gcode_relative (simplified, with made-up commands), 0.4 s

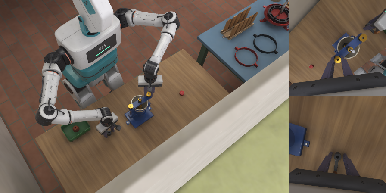R 405 -215 16, 0 0 -100, 3 -100 0, 46. L 450 67 209, 0 0 -100, -65 -76 0, 26. Base. Camera 942 -532 1546, -32 37 -87, 70 71 4

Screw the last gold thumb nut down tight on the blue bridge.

T2 G91 G1 X-0.1 Y0.3 Z-0.3 A0.1 B0.2 C-49.6 S0.0
